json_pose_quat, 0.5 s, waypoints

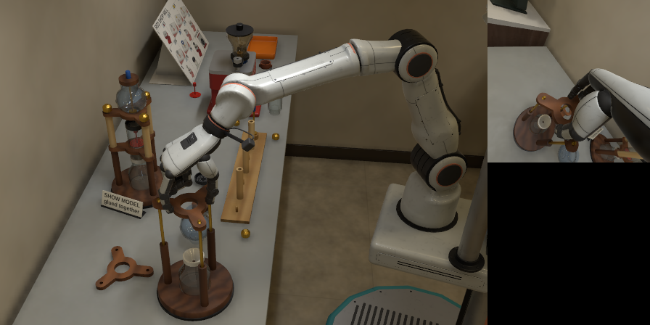R 603 412 317, 1 0 -100, 76 65 1, 53, tips 22 14 177, 21 113 178, 9 64 89, -14 61 79, -31 59 72. Base. Camera 75 1395 1244, 29 -75 -59, -93 -36 -1
{"arm": {"position": [0.603, 0.412, 0.317], "rotation": [0.007, 0.418, 0.909, 0.001], "gripper": 0.053, "thumb": [0.022, 0.014, 0.177], "index": [0.021, 0.113, 0.178], "middle": [0.009, 0.064, 0.089], "ring": [-0.014, 0.061, 0.079], "little": [-0.031, 0.059, 0.072]}, "base": [0.000, 0.000, 0.000]}

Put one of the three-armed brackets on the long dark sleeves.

{"arm": {"position": [0.603, 0.412, 0.242], "rotation": [0.000, 0.417, 0.909, 0.004], "gripper": 0.037, "thumb": [0.022, 0.031, 0.176], "index": [0.023, 0.098, 0.177], "little": [-0.030, 0.059, 0.072]}}
